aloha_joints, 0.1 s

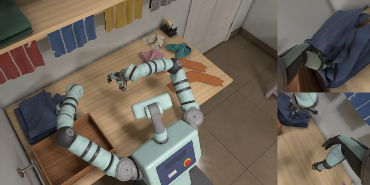R joints 135 50 -59 102 116 -112 99, 559 9 1003, 9 3 -100, 93 35 9, 60, tips 13 3 104, 18 76 106, 4 75 105. L joints 151 65 -124 88 129 -113 159, 656 311 866, 4 -1 -100, -17 -99 0, 1, tips 12 -30 105, 18 -43 106, 2 -45 105. Torso joints 41. Base. Camera -124 370 2052, 44 -34 -83, -59 -80 2
[2.635, 1.130, -2.166, 1.533, 2.260, -1.971, 2.782, 0.01, 0.012, -0.030, 0.105, 0.018, -0.043, 0.106, 0.002, -0.045, 0.105, 2.348, 0.872, -1.025, 1.777, 2.030, -1.957, 1.733, 0.74, 0.013, 0.003, 0.104, 0.018, 0.076, 0.106, 0.004, 0.075, 0.105, 0.041, 0.000, 0.000, 0.000]

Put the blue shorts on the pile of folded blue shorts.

[2.658, 1.149, -2.178, 1.579, 2.270, -1.980, 2.808, 0.00, 0.017, -0.066, 0.085, 0.015, -0.018, 0.092, 0.004, -0.034, 0.099, 2.348, 0.872, -1.025, 1.778, 2.030, -1.957, 1.733, 0.75, 0.013, 0.003, 0.104, 0.018, 0.076, 0.106, 0.004, 0.075, 0.105, 0.041, 0.000, 0.000, 0.000]
